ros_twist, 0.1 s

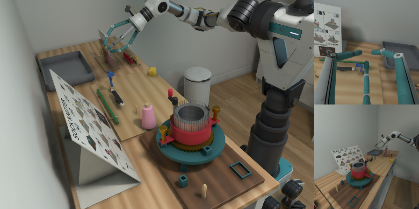R 521 -539 237, 83 -16 -53, -34 -90 -27, 31, tips 0 -22 200, 19 11 199, -19 11 199. Base. Camera 863 452 648, -41 -70 -58, -85 53 -5

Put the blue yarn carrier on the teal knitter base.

twist: {linear: {x: 0.010, y: 0.000, z: -0.015}, angular: {x: 0.42, y: 0.52, z: -0.13}}
gripper: {position: 0.032}
thumb: {thumb_x: 0.000, thumb_y: 0.000, thumb_z: 0.000}
index: {index_x: 0.000, index_y: 0.000, index_z: 0.000}
middle: {middle_x: 0.000, middle_y: 0.000, middle_z: 0.000}
cmd_vel: {linear: {x: 0.000, y: 0.000}, angular: {z: 0.00}}
